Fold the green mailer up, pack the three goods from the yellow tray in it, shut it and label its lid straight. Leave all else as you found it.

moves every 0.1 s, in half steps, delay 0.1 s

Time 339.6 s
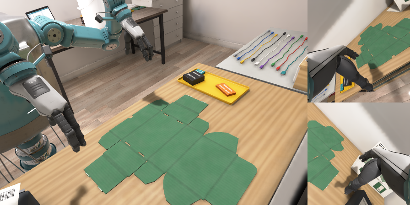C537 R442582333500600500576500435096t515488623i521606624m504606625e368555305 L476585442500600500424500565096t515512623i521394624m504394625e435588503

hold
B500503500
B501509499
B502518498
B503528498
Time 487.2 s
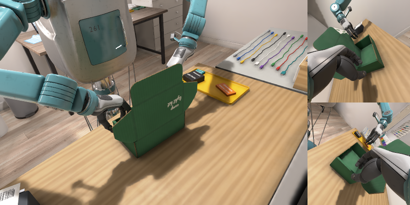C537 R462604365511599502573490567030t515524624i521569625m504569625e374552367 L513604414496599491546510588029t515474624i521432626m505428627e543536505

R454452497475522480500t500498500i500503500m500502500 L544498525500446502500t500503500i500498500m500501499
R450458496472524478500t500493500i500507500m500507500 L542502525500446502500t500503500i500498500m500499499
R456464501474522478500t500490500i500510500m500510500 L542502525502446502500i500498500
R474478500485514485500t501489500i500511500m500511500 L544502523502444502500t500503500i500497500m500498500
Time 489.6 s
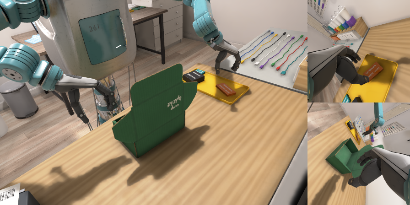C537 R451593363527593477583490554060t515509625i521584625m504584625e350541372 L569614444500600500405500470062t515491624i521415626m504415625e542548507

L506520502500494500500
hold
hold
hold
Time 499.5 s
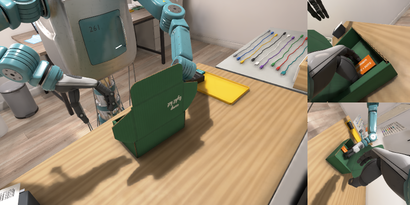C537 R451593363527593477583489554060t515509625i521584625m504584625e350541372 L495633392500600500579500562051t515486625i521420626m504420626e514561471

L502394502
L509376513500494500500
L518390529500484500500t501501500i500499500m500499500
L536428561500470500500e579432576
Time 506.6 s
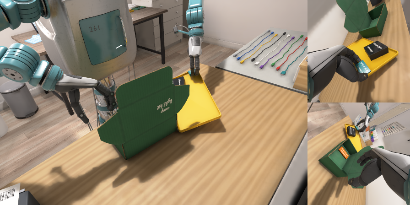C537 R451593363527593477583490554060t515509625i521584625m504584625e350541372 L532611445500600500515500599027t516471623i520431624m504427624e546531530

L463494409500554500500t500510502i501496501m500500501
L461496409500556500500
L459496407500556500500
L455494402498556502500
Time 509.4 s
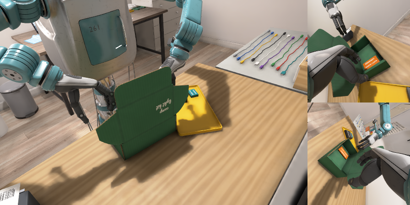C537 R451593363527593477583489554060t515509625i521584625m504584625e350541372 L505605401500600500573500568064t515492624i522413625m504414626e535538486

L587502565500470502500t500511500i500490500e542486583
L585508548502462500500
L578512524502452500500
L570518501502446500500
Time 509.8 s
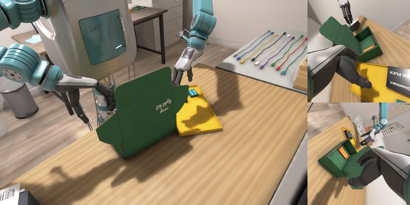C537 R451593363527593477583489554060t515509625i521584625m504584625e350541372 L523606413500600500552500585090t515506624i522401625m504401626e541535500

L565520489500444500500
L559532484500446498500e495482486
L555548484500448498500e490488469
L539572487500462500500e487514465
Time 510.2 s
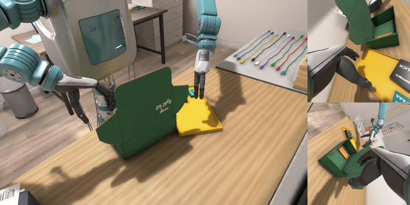C537 R451593363527593477583490554060t515509625i521584625m504584625e350541372 L536612411500600500515500599090t515506624i522400625m504401626e541532498

L521592493500482500500
L506576498500494498500
L500536500
L500514500
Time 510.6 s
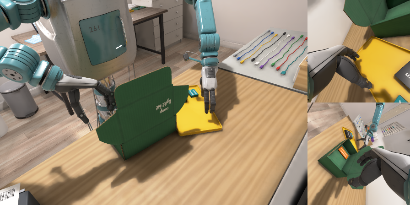C537 R451593363527593477583490554060t515509625i521584625m504584625e350541372 L540627409500600500501500600090t515506624i522400625m504401626e538540493

L500516500
L500522500
L500524500
L500524500
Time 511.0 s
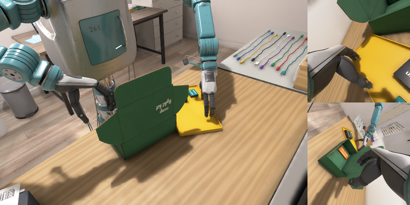C537 R451593363527593477583489554060t515509625i521584625m504584625e350541372 L541631409500600500501500600090t515506624i522400625m504401626e538543493

L500524498
L500518500
hold
hold
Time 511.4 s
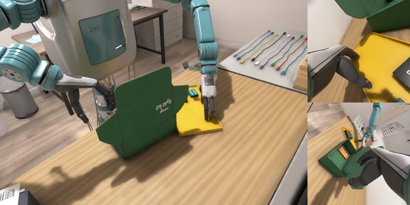C537 R451593363527593477583489554060t515509625i521584625m504584625e350541372 L541633409500600499501501600090t515506624i522400625m504402625e537546493

L512510521504492500500
L527508542504486500500m500497500e514490529
L534508553504482502500m499500501e519498546
L534508555504482502500e516502549
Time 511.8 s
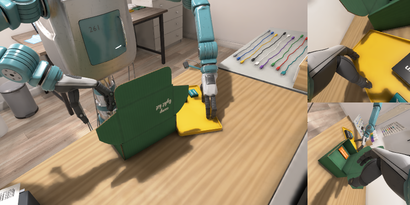C537 R451593363527593477583489554060t515509625i521584625m504584625e350541372 L544634414500600499495501600091t516505624i522400625m505398625e540544498

L534506553504482500500m499503501
L536508555502480500500t499501500
L534508555502480500500m499505501
L532508555504480500500m499505501
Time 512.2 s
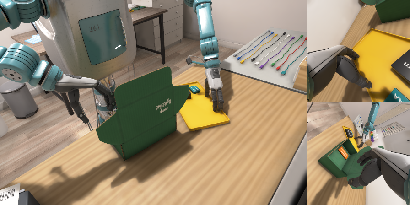C537 R451593363527593477583489554060t515509625i521584625m504584625e350541372 L551634424500600498482502598092t515506625i522400625m504398625e543544508

L532508555504482500500m499505501
L534508555504482500500m499506501
L534508555504480502500
L532508555502480502500
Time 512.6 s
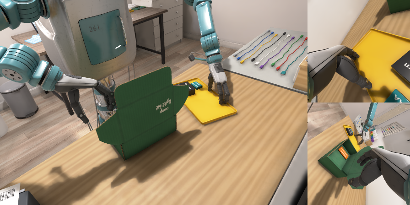C537 R451593363527593477583489554060t515509625i521584625m504584625e350541372 L558633434501600499469501595092t515506624i522400625m504399625e544545518

L532508557502480500500t500499500m499506501
L532508557504480500500
L532508555504480502500
L530508554504480502500m499505500e499496534
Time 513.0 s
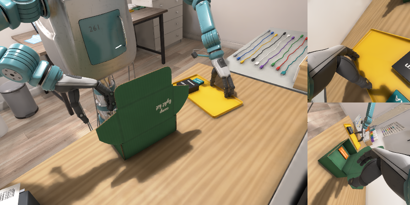C537 R451593363527593477583489554060t515509625i521584625m504584625e350541372 L565633444501600499456502590091t515506624i522400625m504401626e544546528

L530508556504480500500e499494534
L530508556504480500500
L530508556504480502500
L528508552502482502500
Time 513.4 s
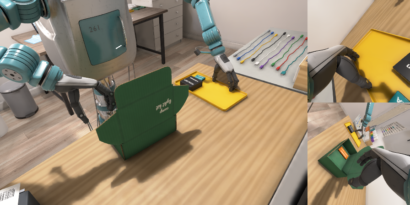C537 R451593363527593477583489554060t515509625i521584625m504584625e350541372 L571633455501600499444501583090t515506624i522400625m504402625e544546536

L517508535502488502500t500499500
L507502517m500502501
L502470506
L496436506m500501501
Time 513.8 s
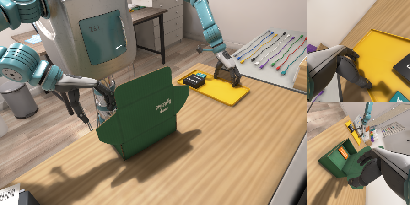C537 R451593363527593477583489554060t515509625i521584625m504584625e350541372 L574633461500600499439501579089t515505624i522400625m504403625e543544539

L476422504502492500500t500501500m500498500
L451432510502486500500m500496499
L431454513500480500500
L421472516500478500500t500501500i500499500e492494523
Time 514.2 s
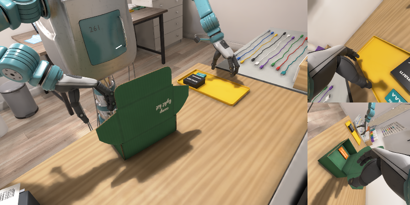C537 R451593363527593477583489554060t515509625i521584625m504584625e350541372 L567618462500600500433500575090t515506624i522400625m504401625e542540547

L415480516500476500500
L413480516500476502500m500499500
L412480518502476502500
L421482516502478500500
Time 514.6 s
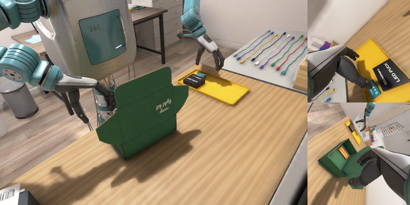C537 R451593363527593477583489554060t515509625i521584625m504584625e350541372 L549613466500600499421500561093t515507624i522399625m504400625e541540550

L449490508500486500500
L482496503
hold
hold
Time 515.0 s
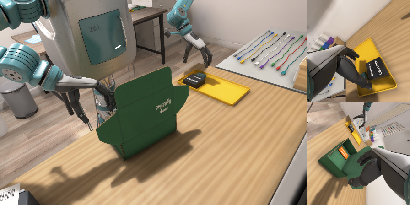C537 R451593363527593477583489554060t515509625i521584625m504584625e350541372 L540611468500600499416501554093t515507624i522399625m504399625e541541548

L500502500
hold
L498508494500506500500
L495518486500520500500
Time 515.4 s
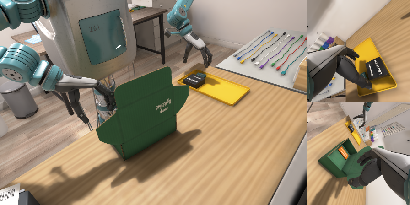C537 R451593363527593477583489554060t515509625i521584625m504584625e350541372 L540612467500600500417500556093t515507624i522399625m504399625e541541548

L493528479502530500500
L494532475500532500500e505502486
L497542480500526500500
L499556488500516500500
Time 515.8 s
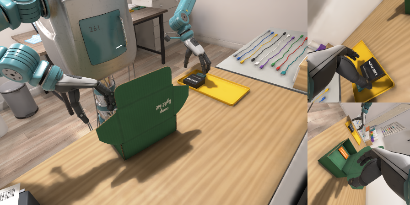C537 R451593363527593477583489554060t515509625i521584625m504584625e350541372 L539619463500600500431500572093t515507624i522399625m504399625e542543545

L498560494
L498552500
L500534500
L500516500
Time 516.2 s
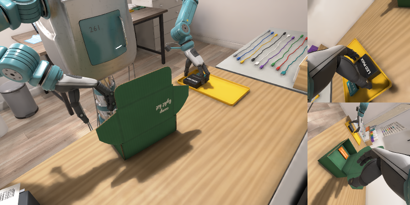C537 R451593363527593477583489554060t515509625i521584625m504584625e350541372 L539630462500600500433500574093t515507624i522399625m504399625e542548543

hold
hold
L500498500500502500500t500494500i499507500m500506500
Lt500489500i499512500m500512500
Lt500488500i500512500m500512500
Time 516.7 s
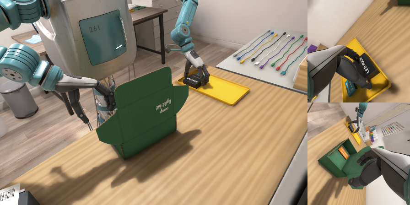C537 R451593363527593477583489554060t515509625i521584625m504584625e350541372 L539630462500600500433500574086t515504625i521404625m504402625e542548543

Lt500498500i500501500m500501500
Lt500496500i500503500m501500500
Lt500489501i500507501m500502500
Lt500483500i500512500m500507500
hold
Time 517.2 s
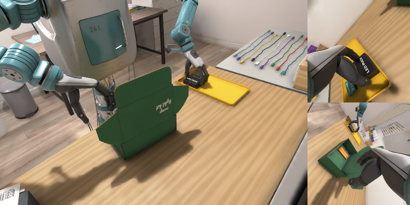C537 R451593363527593477583489554060t515509625i521584625m504584625e350541372 L538630462500600500433500574071t515496625i521410626m504409625e542548543

Lt501485500i500512500
Lt501484500
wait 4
L500490500
L500468500
L500452500
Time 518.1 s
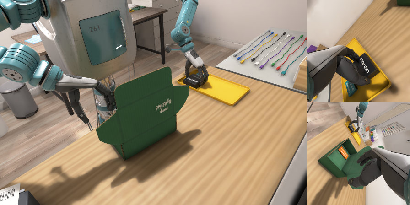C537 R451593363527593477583489554060t515509625i521584625m504584625e350541372 L538629462500600500433500574070t515496625i521411625m504411625e542547543

L500446500
L500458500
L500480500
L500496500
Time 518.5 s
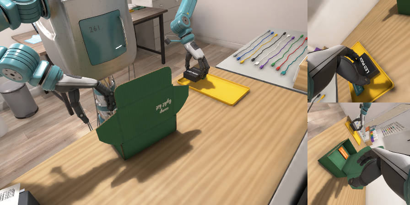C537 R451593363527593477583489554060t515509625i521584625m504584625e350541372 L538619462500600500433500574070t515496625i521411625m504411625e542543546

hold
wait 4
L498500498
hold
hold
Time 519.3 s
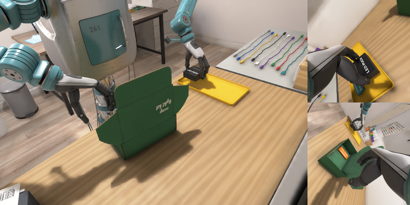C537 R451593363527593477583489554060t515509625i521584625m504584625e350541372 L538619462500600500433500574070t515496625i521411625m504411625e542543546

hold
B499499495
B498497481
B496495463
B494493450
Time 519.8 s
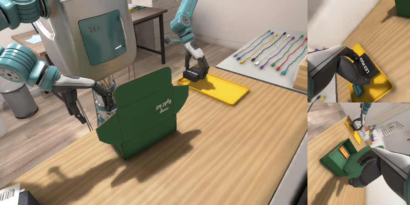C537 R445593362526593476585490551060t515509625i521584625m504584625e342541376 L536619457500600500436500577070t515496625i521411625m504411625e543543538

B493492447
Lt502484500i499511500 B493493453
B495496467
B498498486
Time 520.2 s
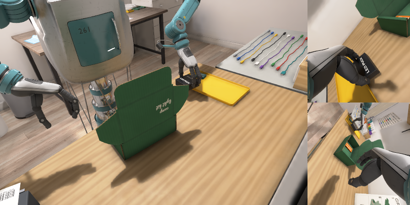C537 R421593359522593472592489538060t515509625i521584625m504584625e323541388 L525619440500600500449500586070t515496625i521411625m504411625e545543520

hold
hold
hold
hold
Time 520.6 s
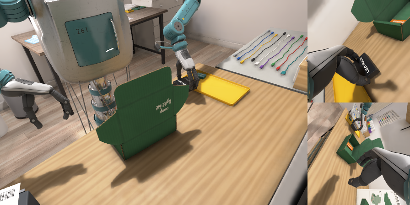C537 R420593359522593472592489537060t515509625i521584625m504584625e322541388 L525619438500600500449500586070t516496625i521411625m504411625e545543520

L489466485500516500500
L478436468500532500500
L469446454500544500500
L464474445500552500500
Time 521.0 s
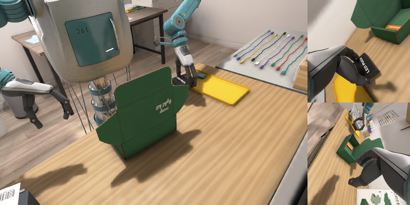C537 R420593359522593472592489537060t515509625i521584625m504584625e322541388 L522611434500600500463500593070t516496625i521411625m504411625e545539518

L462490441500556500500t500484500m501505500
L462494443500556502500e500478442
L462494445500556502500
L462492443500556500500
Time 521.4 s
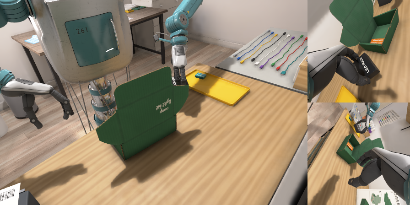C537 R419593359522593472592490537060t515509625i521584625m504584625e322541388 L513609422500600501504499600070t516496625i521411625m504411626e545535506

L462492443500556500500
L462492443500556500500
L462492443498556500500
L460494441498556500500
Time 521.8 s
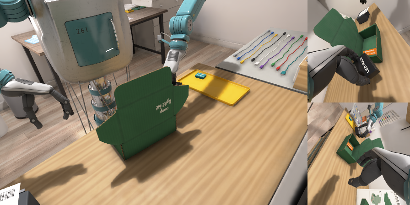C537 R419593359522593472592490537060t515509625i521584625m504584625e322541388 L505607410500600501544499590070t516496625i521411625m505411626e542532490

L456496439500556500500
L447494436500554502500
L425498426498546502500e445530408
L406506419498532500500e429522399
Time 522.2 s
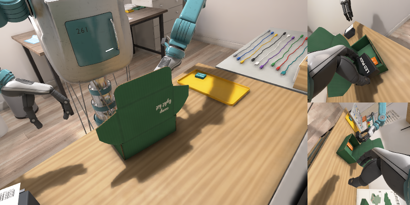C537 R420593359522593472592490537060t515509625i521584625m504584625e322541388 L494606396500600501575500566070t516496625i521412625m505411626e533539472

L392512416498518498500e417518402
L395512424e416516416
L433506455e446508450
L477502486500498500500e481502485
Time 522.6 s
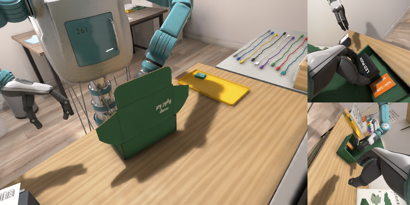C537 R419593359522593472592490537060t515509625i521584625m504584625e322541388 L473608380500600500583500556070t516496625i521411625m505411626e517542455

L502500498
hold
hold
L500534500
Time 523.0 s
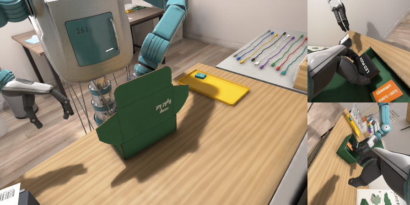C537 R419593359522593472592490537060t515509625i521584625m504584625e322541388 L472608379500600500582500557070t516496625i521412625m505411626e517542455

L502570502
L500586502
L500582500
L500564500e478536496
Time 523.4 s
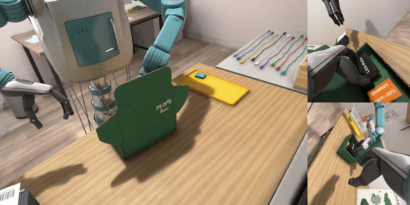C537 R420593359522593472592490537060t515509625i521584625m504584625e322541388 L472622379500600500582500557070t516496625i521411625m505411626e512553455

L500544500e484522497
L502522498
Lt500488500i500508500m500503500
L500500500t500496500i500503500m500501500
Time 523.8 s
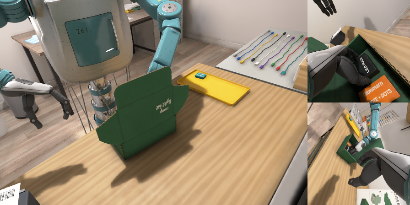C537 R419593359522593472592489537060t515509625i521584625m504584625e322541388 L472630379500600500582500557070t516496625i521411625m505411626e510556454

Lt500501500i500499500m500499500
Lt500501500i500499500m500499500
Lt500501500i500498500m500498500
Lt500502500i500498500m500497500
Li500497500
Lt500502500
Li500497500m500498500
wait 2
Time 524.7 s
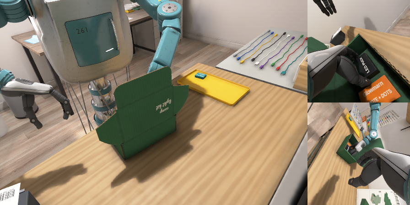C537 R419593359522593472592489537060t515509625i521584625m504584625e322541388 L472630379500600500582500557080t516501625i521405625m504406626e510556454

hold
L500446500
L502394502t500501500
L516384521500498500500t500496500i500503500m500501499e559418522
L535406547500496500500t500499500i500502500m500502500e569426543
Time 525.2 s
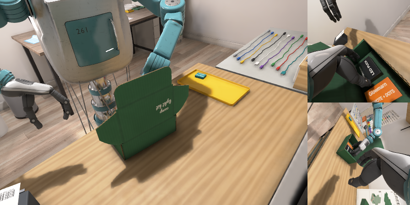C537 R419593359522593472592489537060t515509625i521584625m504584625e322541388 L472616379500600500582500557081t515501625i521405625m504406626e518545456

L557444572500492500500t500498500m500501500e579448570
L573480594502490502500t500493500i500505500m500503500e582468590
L581498602502490502500t499500500i500501500m500501500
L581500602502490500500t500496500i500504500m500503500
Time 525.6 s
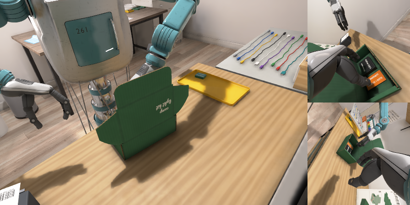C537 R419593359522593472592489537060t515509625i521584625m504584625e322541388 L485606396500600500578500562072t516496625i521410625m504408625e535536474

L581500604502488500500t499500500e554488614
L581500604502488500500t500498500i500502500m500501500e543488620
L581500604502490500500t500493500i500505500m500503500e531494619
L581502604502490500500t500497500i500503500m500505500e521498622
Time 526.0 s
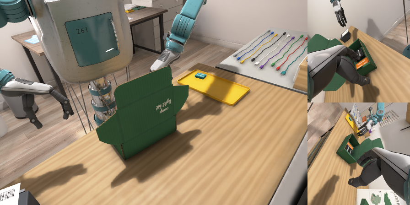C537 R419593359522593472592489537060t515509625i521584625m504584625e322541388 L502606418500600499573500569069t515495625i521412625m504410625e544534499

L581502602502488500500t500501500i500500499m500501500e511498625
L581500602502488500500t500498500i500503500m500502500e499498620
L581500602500490500500t500500499i500502500m500502500e489496618
L579500602500490500500t500497499i500505500m500505500
